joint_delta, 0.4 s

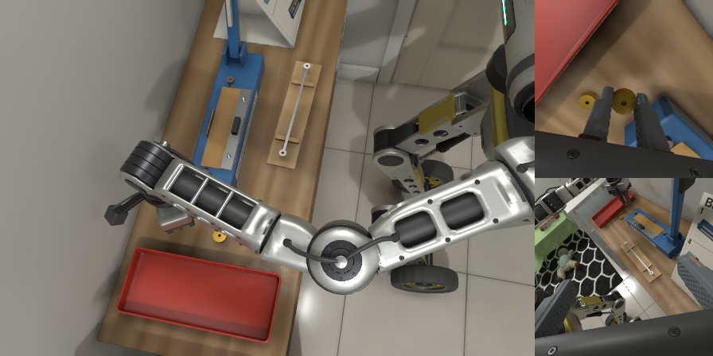R joints -22 78 68 114 -41 89 -16, 303 -308 406, 33 79 -52, 83 -50 -23, 110. L joints 71 29 -65 56 -112 94 48, 580 256 73, 0 -1 -100, 43 -90 1, 24. Torso joints 375. Base. Camera 351 489 847, 10 -38 -92, -99 -11 -6

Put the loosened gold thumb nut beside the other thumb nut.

L461476480433487428413498 B500500500
